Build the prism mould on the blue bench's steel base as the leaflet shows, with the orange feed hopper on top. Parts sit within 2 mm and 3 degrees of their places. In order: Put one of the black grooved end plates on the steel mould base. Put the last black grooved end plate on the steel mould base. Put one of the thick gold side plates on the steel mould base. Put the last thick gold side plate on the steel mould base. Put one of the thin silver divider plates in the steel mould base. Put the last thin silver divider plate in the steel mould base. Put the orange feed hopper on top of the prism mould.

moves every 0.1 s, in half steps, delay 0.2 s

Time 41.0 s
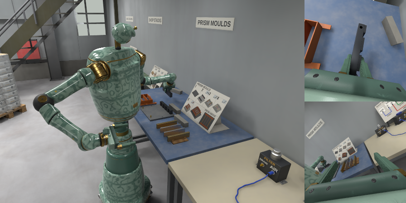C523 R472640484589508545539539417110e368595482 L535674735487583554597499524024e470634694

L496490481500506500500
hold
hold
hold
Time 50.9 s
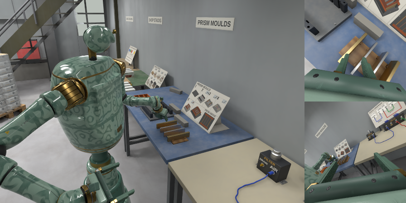C523 R475640406579508561554539426110e373595385 L525675587537583542575500434039e446640605

L544500409499542498503
L541502411500540500500
L540506421498536501495
L539510431497532499500
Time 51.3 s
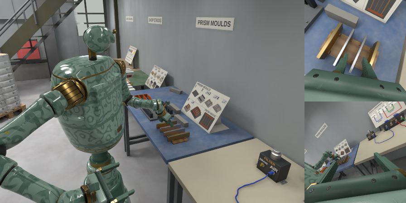C523 R475640406579508561554539426110e373595385 L534675568547583530553501415042e457641602

L532516456497522499500
L524520477500514500500
L512514493
L503504498
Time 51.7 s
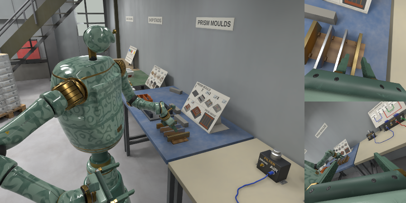C523 R475640406579508561554539426110e373595385 L540679558551583522538501408037e464640599

L500500500497500499500
hold
hold
hold
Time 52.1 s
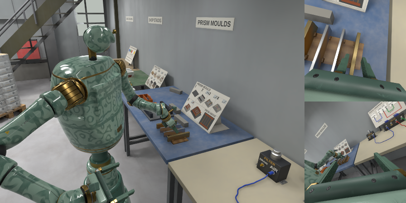C523 R475640406579508561554539426110e373595385 L541679557551583520537500407037e465640600

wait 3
L501502502
hold
L500500500
hold
L503502501
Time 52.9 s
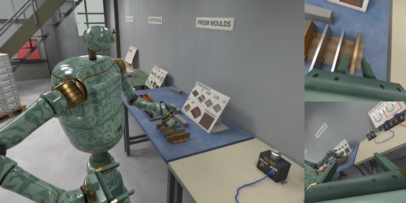C523 R475640406579508561554539426110e373595385 L541680558551583520537500407037e465639600

L511512503503500501500
L517524506
L523536507503498501500
L524542509
L523544507
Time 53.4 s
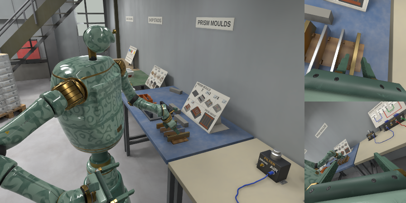C523 R475640406579508561554539426110e373595385 L543682558551583521538501407037e466639599

L517538506500500500489
L510530506
L506518503
hold
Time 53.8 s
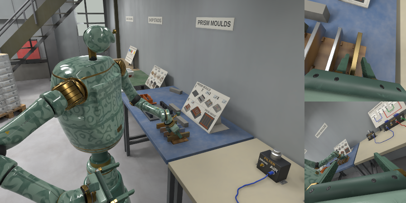C523 R475640406579508561554539426110e373595385 L548691560551583523539502408032e469639598

hold
hold
L498500501500500500474
hold
hold
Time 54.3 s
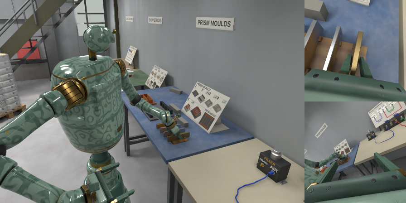C523 R475640406579508561554539426110e373595385 L549694560551583523538502408026e470639598

L500500500
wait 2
L500488500
L500472500
L503450501499500498500
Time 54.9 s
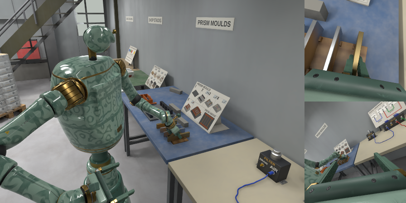C523 R475640406579508561554539426110e373595385 L549694560551583523538502408014e469639598

L499434503
L498418517500502500500
L499414538500504500500
L499442570498508501500
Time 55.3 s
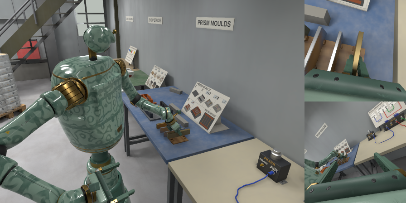C523 R475640406579508561554539426110e373595385 L549686560551583522538501408014e469638599

L496476597499510503500e477446588
L497492613499510503500
L494494612499510503500
L493494611499510503500
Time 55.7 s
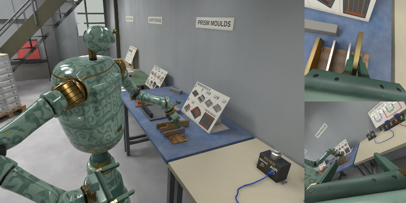C523 R475640406579508561554539426110e373595385 L548675576550585518532501405014e466627617

L493496611499510503500
L494496610499510503500e480410560
L493496608499510503500
L495494598499510503500
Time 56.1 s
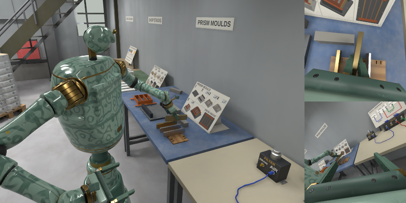C523 R475640406579508561554539426110e373595385 L547675597549586513526500403014e462612630

L496494584499508503500
L498494559501506502500
L497494539
L498494520
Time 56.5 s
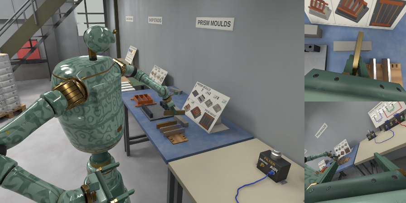C523 R475640407579508561554539426110e373595385 L546675618548587508518499402014e460594639

hold
L500496500500500500500
hold
hold
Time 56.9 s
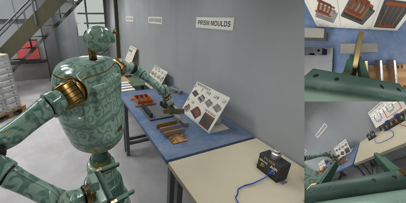C523 R475640407579508561554539426110e373595385 L546674623548587508516500401014e461590640

hold
B498503503
B495510508
B491517514
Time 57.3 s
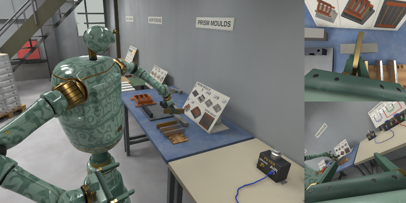C523 R475640407579508561554539426110e373595385 L546675623548587508516500401014e461590640

B487523520
B484528524
B481533527
B480535530
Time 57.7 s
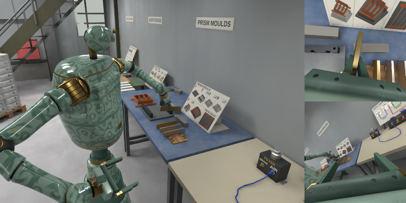C523 R478640420575508566558539429110e377595393 L537675641547587511522500402014e451590652

B479536531
B480536530
L499494498 B481534529
B483531526
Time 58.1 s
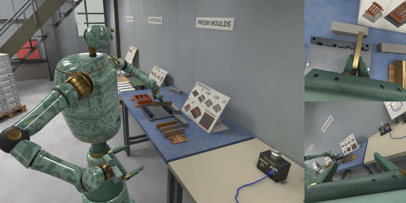C523 R481640440570508571564539434110e382595403 L522675664547587514529500404014e438590667

B485526521
B489520517
B493513511
B497506505
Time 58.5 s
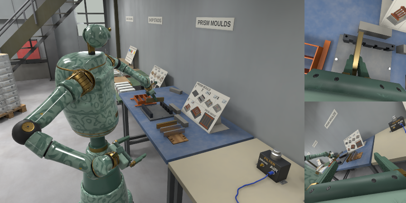C523 R482640458564508576568539438110e386595415 L507675685545587517536500407014e422589682

hold
hold
hold
hold
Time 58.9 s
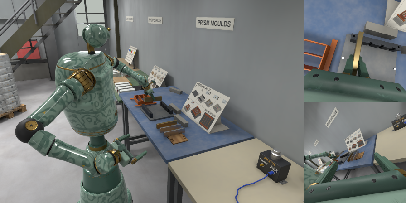C523 R482640461563508577569539439110e387595418 L504674688545587518537500407014e417590686

hold
hold
hold
L499496498
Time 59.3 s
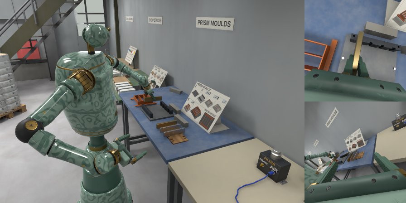C523 R482640461563508577569539439110e387595418 L504675688545587518537500407014e417589686

L499500498
L500504496
L501506495
L501506497
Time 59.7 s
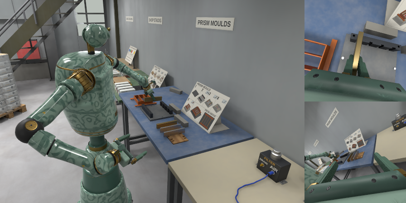C523 R482640461563508577569539439110e387595418 L504675688545587518537500407014e418590686

L501506497501500497500
L501506497
L500506496
L501506497
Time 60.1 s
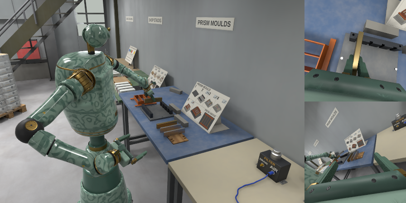C523 R482640461563508577569539439110e387595418 L505678687546587518537500407014e417594685

L501506497
L502504499
L500506500
L503504501501500497500
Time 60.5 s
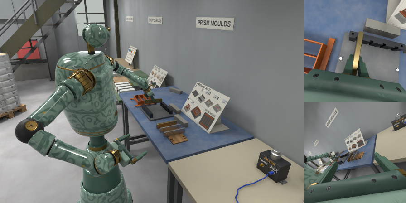C523 R482640461563508577569539439110e387595418 L505680687546587518537500407014e417596684

L502502499502500496500
L502502499502500496500
L502500499501500495500
L502500499501500495500
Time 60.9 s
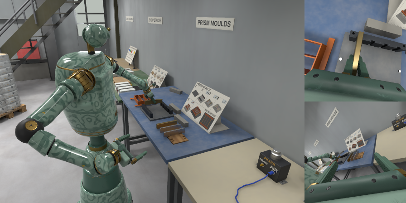C523 R482640461563508577569539439110e387595418 L505682688547586520538500407014e416599683

L500500500501502495500
L499502498501500495500
L498504497501500495500
L498506497
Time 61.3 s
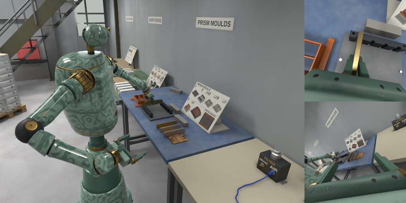C523 R482640461563508577569539439110e387595418 L505683688550584520537500407014e415601682

L498508497
L501506497
L501506497
L500506496
